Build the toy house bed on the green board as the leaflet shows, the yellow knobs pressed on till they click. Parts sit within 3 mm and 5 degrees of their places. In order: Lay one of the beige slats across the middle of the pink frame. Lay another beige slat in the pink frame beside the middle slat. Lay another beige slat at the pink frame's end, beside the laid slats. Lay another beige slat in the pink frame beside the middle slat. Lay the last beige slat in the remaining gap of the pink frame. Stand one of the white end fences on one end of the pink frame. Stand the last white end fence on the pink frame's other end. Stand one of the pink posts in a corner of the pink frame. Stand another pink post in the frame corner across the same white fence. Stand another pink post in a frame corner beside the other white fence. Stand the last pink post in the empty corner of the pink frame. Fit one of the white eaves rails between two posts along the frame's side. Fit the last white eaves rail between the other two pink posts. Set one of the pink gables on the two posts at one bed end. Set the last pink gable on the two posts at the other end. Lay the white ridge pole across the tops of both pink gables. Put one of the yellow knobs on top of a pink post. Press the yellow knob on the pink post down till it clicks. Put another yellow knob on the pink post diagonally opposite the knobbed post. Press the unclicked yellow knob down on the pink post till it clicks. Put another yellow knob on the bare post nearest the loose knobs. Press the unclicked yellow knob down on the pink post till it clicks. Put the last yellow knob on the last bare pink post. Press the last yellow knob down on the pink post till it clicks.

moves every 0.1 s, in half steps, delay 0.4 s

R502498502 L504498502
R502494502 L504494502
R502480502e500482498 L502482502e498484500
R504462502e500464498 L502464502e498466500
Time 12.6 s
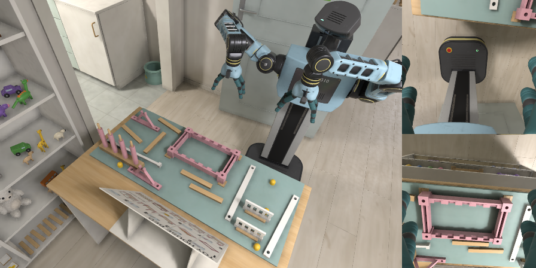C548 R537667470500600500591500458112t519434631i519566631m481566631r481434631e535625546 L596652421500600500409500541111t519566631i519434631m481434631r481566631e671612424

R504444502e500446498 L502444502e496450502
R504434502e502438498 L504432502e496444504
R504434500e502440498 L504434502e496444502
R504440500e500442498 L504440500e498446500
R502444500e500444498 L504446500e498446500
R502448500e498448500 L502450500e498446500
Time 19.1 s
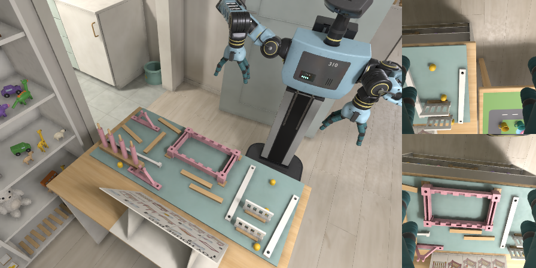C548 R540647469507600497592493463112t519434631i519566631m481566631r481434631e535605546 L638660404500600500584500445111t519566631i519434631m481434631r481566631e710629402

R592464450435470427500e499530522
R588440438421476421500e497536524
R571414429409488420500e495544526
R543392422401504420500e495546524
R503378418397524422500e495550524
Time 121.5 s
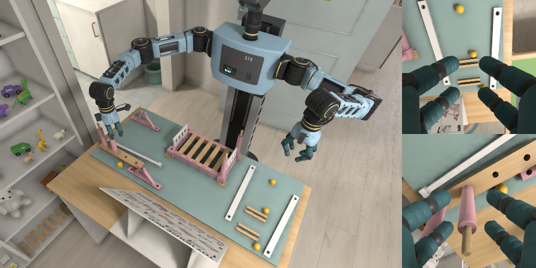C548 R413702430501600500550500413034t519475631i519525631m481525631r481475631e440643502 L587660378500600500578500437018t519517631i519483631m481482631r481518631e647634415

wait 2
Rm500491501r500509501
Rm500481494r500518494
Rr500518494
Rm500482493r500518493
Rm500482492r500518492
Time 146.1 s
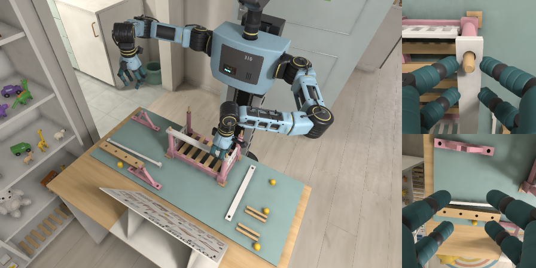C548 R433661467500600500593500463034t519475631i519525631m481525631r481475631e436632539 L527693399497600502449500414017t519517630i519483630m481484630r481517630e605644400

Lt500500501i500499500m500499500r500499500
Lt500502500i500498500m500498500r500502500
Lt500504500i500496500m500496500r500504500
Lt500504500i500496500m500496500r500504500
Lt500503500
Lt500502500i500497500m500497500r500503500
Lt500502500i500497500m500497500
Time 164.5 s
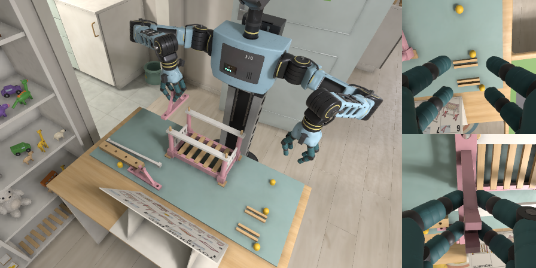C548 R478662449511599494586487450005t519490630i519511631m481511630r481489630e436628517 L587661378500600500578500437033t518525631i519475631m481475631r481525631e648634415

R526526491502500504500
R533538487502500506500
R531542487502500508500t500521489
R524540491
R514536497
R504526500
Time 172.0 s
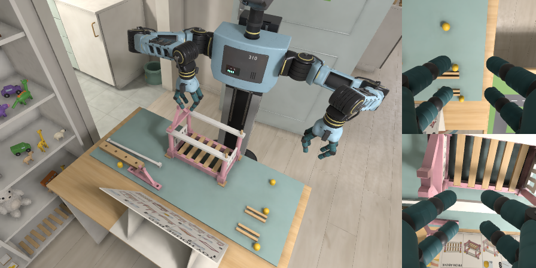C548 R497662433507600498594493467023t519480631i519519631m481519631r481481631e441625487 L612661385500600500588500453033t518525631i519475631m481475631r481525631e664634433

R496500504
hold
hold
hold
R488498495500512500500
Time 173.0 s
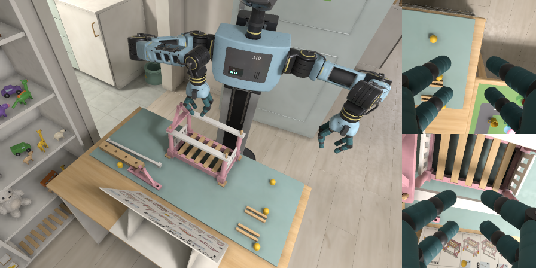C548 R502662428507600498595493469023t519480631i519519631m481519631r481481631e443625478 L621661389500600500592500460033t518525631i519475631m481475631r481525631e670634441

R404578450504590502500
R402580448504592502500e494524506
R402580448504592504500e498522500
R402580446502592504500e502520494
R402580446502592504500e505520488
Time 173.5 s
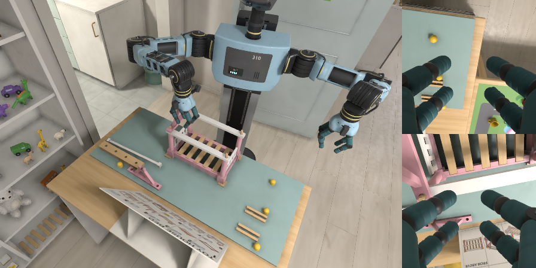C548 R486673418505600499567496426023t519480631i519519631m481519631r481481631e440630481 L621661389500600500592500460033t518525631i519475631m481475631r481525631e670634441

R402580446502594504500
R402580448502592506500
R406578450500590506500
R412574454500582506500
R424566459498572504500
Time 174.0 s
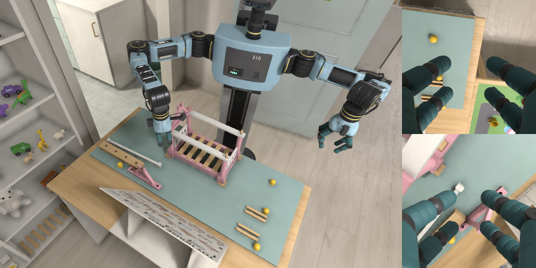C548 R464691405503600500501500400023t519480631i519519631m481519631r481481631e441635479 L621661389500600500592500460033t518525631i519475631m481475631r481525631e670634441

R445564470498554504500
R463562482498536504500
R480544491498520502500
R492524496
hold
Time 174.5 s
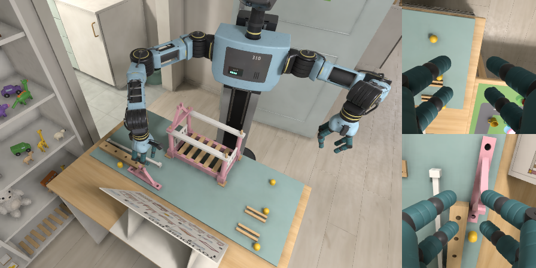C548 R449706396501600501452501413023t519480631i519519631m481519631r481481631e445641473 L621661389500600500592500460033t518525631i519475631m481475631r481525631e670634441

hold
hold
R498526500498500502500
R496550500
R496562500
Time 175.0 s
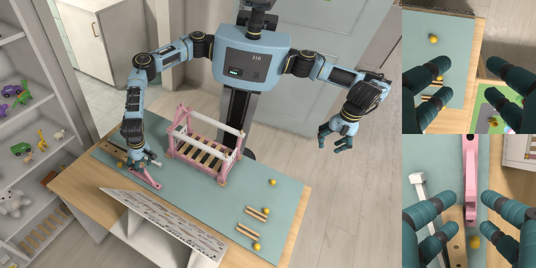C548 R447710395500600500446500416023t519480631i519519631m481519631r481481631e446643471 L621661389500600500592500460033t518525631i519475631m481475631r481525631e670634441

R498556500
R500540502
R500526502
hold
hold
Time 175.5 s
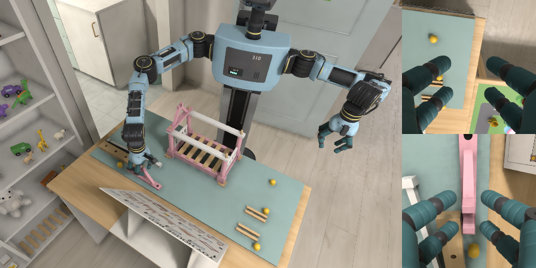C548 R446719395500600500446500416023t519480631i519519631m481519631r481481631e448647470 L621661389500600500592500460033t518525631i519475631m481475631r481525631e670634441

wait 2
Rt500504500i500496500m500496500r500504500
hold
Rt500504500i500496500r500504500
Rt500504500i500496500m500496500r500504500
Rt500504500i500496500m500496500r500504500
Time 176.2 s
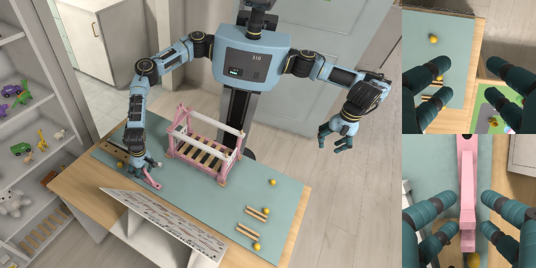C548 R446722395499600500446499416023t519480631i519519631m481519631r481481631e448649470 L621661389500600500592500460033t518525631i519475631m481475631r481525631e670634441

Rt500504500i500496500m500496500r500504500
Rt500504500i500496500m500496500r500504500
Rt500505498i500491497m500492497r500508497
Rt500517491i500474485m500474486r500526486
Rt500526483i500462471m500462472r500538472
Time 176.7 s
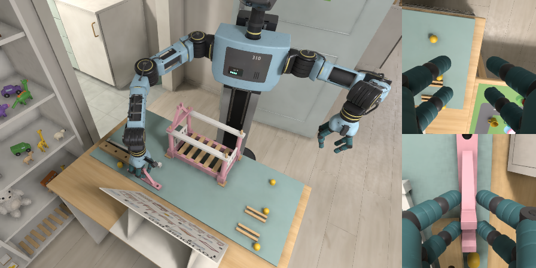C548 R446722395499600500446499416010t519487631i519513631m481513631r481487631e448648470 L621661389500600500592500460033t518525631i519475631m481475631r481525631e670634441

R502482502t500525485i500463473m500464474r500536474e500486498
R506452504500498500500
R516414507500492500500t500526484i500461470m500462471r500538471
R530380511500484500500t500526483i500461468m500461469r500539469
R553362516500472500500
R575358519500462500500e489444512 Le498500498
R595366524502452500500e496444506
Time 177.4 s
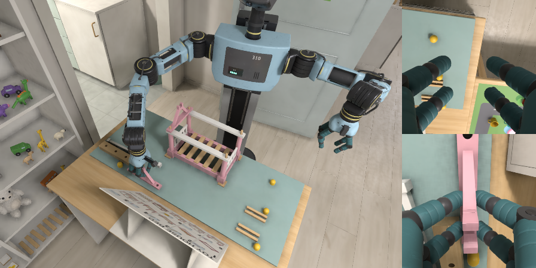C548 R447718395499600500447499415005t519490630i519511630m481511630r481490630e447645471 L621661389500600500592500460033t518525631i519475631m481475631r481525631e670634441

R611376527502444500500t500527482i500460467m500460467r500540467
R625388531502436500500i500459467
R633396532502432500500i500459466
R640406534502428500500m500459466
R644414534502426500500
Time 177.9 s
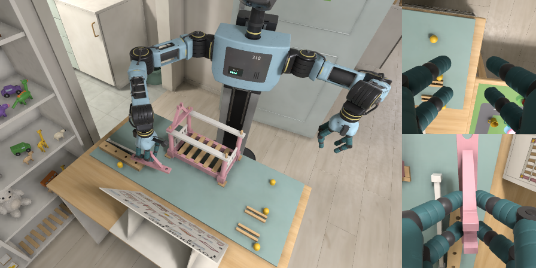C548 R462689399499600499472498404005t519490629i519511630m481511630r481490630e444634474 L621661389500600500592500460033t518525631i519475631m481475631r481525631e670634441

R648422536504424500500
R652428538504422500500e552462450
R654434538502422498500
R656438538502420498500
R658446537502420498500
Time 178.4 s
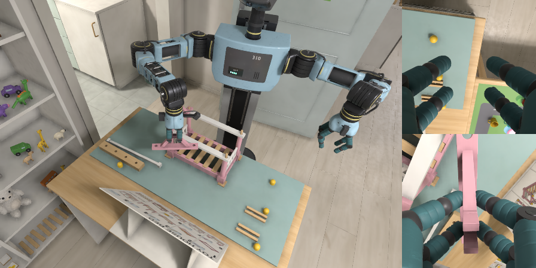C548 R490670405499600498522499402005t519490629i519511630m481511630r481490630e449627469 L621661389500600500592500460033t518525631i519475631m481475631r481525631e670634441

R660460539502418500500
R642486534500428498500e582486449
R609520527500444498500e562502461
R567536519500464498500
R533532513
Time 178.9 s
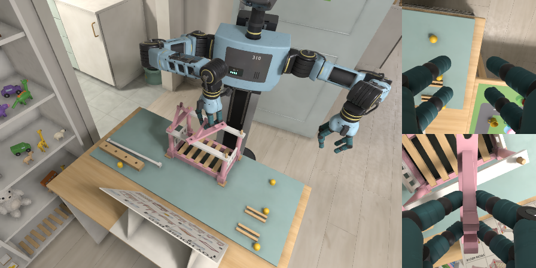C548 R522658412499600499570500429005t519490629i519511630m481511630r481490630e463621458 L621661389500600500592500460033t518525631i519475631m481475631r481525631e670634441

R510516506500492498500
R502504504
hold
hold
R510512496498500498500
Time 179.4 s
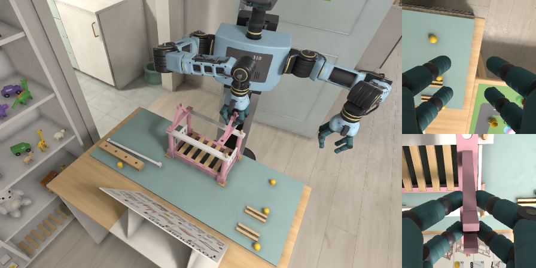C548 R537662416499600499586500449005t519490629i519511630m481511630r481490630e471621453 L621661389500600500592500460033t518525631i519475631m481475631r481525631e670634441

R519526487498502496500
R525538483496502496500
R525540485496502496500
R518538491
R510532498
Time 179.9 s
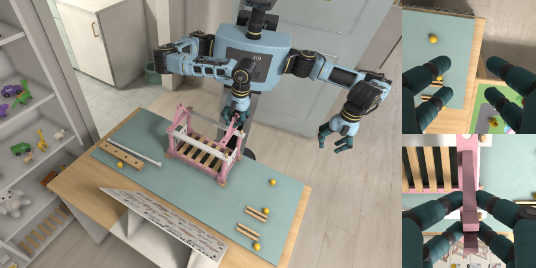C548 R538664415501600499586499450005t519490629i519511630m481511630r481490630e472622452 L621661389500600500592500460033t518525631i519475631m481475631r481525631e670634441

R504526500498500498500
R500520502t500527483r500540466
R498516502
R498512502
hold
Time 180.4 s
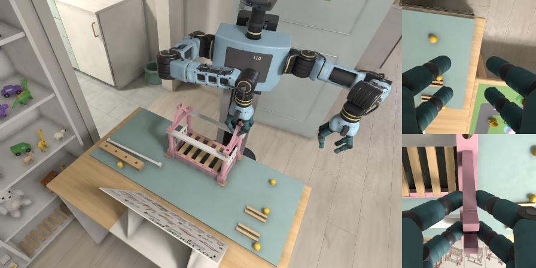C548 R542672412502600497586497449005t519490629i519511630m481511630r481490630e474626450 L621661389500600500592500460033t518525631i519475631m481475631r481525631e670634441

hold
hold
R498482504
R498458504
R500438504e506468504
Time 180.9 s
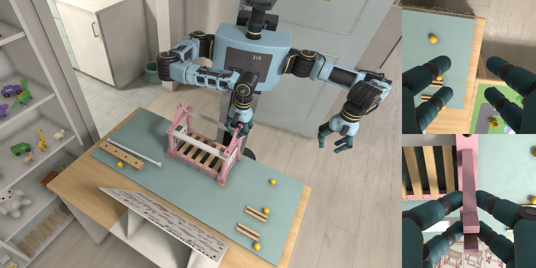C548 R542674412503600498586496449005t519490629i519511630m481511630r481490630e474627450 L621661389500600500592500460033t518525631i519475631m481475631r481525631e670634441

R496432506e504464506
R479450517
R461472526
R461490524
R475496515
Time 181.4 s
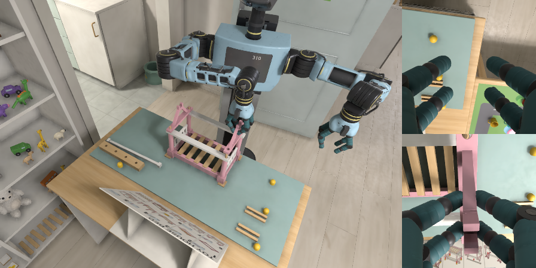C548 R542666412503600497586496449005t519490629i519511630m481511630r481490630e475623451 L621661389500600500592500460033t518525631i519475631m481475631r481525631e670634441

hold
Rt500526484i500459465m500459465
hold
hold
hold
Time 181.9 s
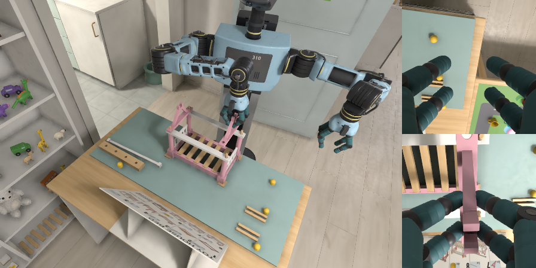C548 R537663416503600497586496449005t519490629i519511630m481511630r481490630e469622453 L621661389500600500592500460033t518525631i519475631m481475631r481525631e670634441

hold
R494498504
hold
hold
hold
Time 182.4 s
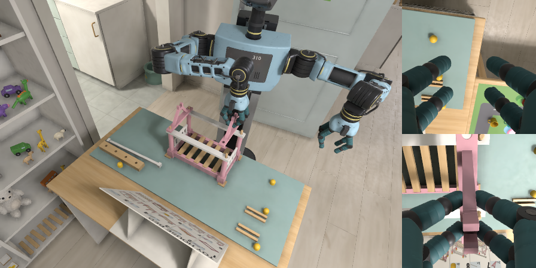C548 R537663415503600497586496449005t519490629i519511630m481511630r481490630e470622453 L621661389500600500592500460033t518525631i519475631m481475631r481525631e670634441

hold
R510512496
R521526487
R527540483
R527544485498500500500
R520540491
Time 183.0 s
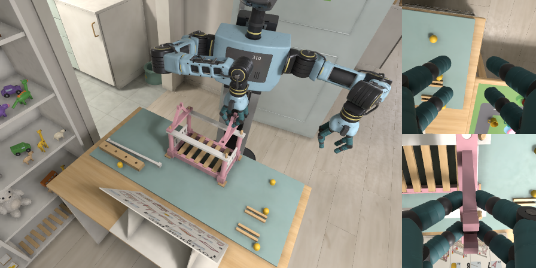C548 R537663415503600497586496449005t519490629i519511630m481511630r481490630e469622453 L621661389500600500592500460033t518525631i519475631m481475631r481525631e670634441

R510534496
R504524500
R500520502
R498514502
R498512504
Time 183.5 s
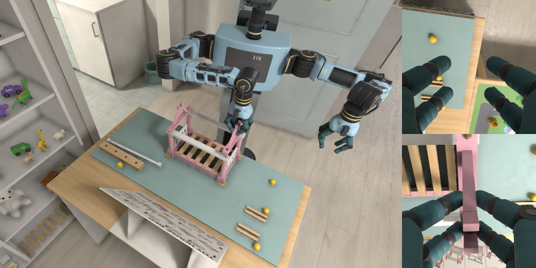C548 R542671412502600497586496449005t519490629i519511630m481511630r481490630e474626450 L621661389500600500592500460033t518525631i519475631m481475631r481525631e670634441

hold
hold
R498500502
hold
hold
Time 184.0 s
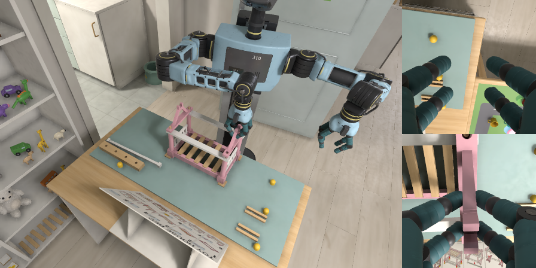C548 R542675412502600496586496449005t519490629i519511630m481511630r481490630e473628450 L621661389500600500592500460033t518525631i519475631m481475631r481525631e670634441

hold
hold
R500498502
Rt500526485m500459464
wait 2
R498508504
R498516504
R498522504
R500518502
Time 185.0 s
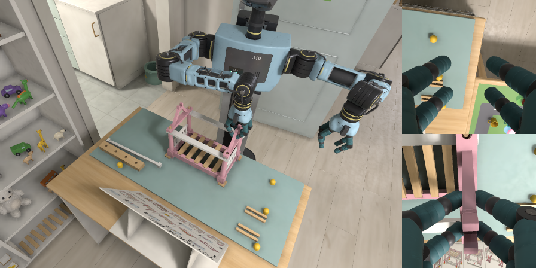C548 R542675412502600496586496449005t519490629i519511630m481511630r481490630e474628450 L621661389500600500592500460033t518525631i519475631m481475631r481525631e670634441

R500512502
hold
hold
hold
Rt500514494i500476486m500475486r500524487
